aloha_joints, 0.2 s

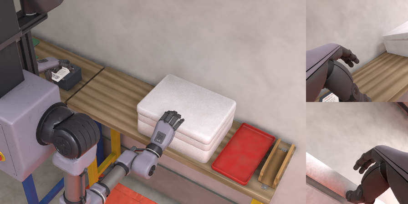R joints -11 -2 98 -4 22 2, 530 -256 172, 95 1 -31, 31 0 95, 50, tips 15 14 124, 23 79 126, 5 80 125, -14 79 121, -35 80 109. L joints -7 20 130 35 -58 3, 479 241 193, 34 -32 -88, -88 21 -42, 82, tips 15 2 124, 25 -95 126, 5 -95 125, -11 -40 66, -27 -38 59. Torso joints 519. Base. Camera -519 -776 1376, 63 36 -69, 53 -85 3
[-0.130, 0.357, 2.272, 0.605, -1.006, 0.056, 0.85, 0.015, 0.002, 0.124, 0.025, -0.095, 0.126, 0.005, -0.095, 0.125, -0.011, -0.040, 0.066, -0.027, -0.038, 0.059, -0.185, -0.038, 1.702, -0.075, 0.388, 0.038, 0.53, 0.015, 0.014, 0.124, 0.023, 0.079, 0.126, 0.005, 0.080, 0.125, -0.014, 0.079, 0.121, -0.035, 0.080, 0.109, 0.519, 0.000, 0.000, 0.000]

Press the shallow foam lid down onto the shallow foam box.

[-0.129, 0.357, 2.272, 0.605, -1.007, 0.056, 0.85, 0.015, 0.002, 0.124, 0.025, -0.095, 0.125, 0.005, -0.095, 0.125, -0.011, -0.040, 0.066, -0.027, -0.038, 0.059, -0.165, -0.038, 1.684, -0.075, 0.386, 0.036, 0.53, 0.015, 0.014, 0.124, 0.023, 0.079, 0.126, 0.005, 0.080, 0.125, -0.014, 0.080, 0.121, -0.035, 0.080, 0.109, 0.519, 0.000, 0.000, 0.000]
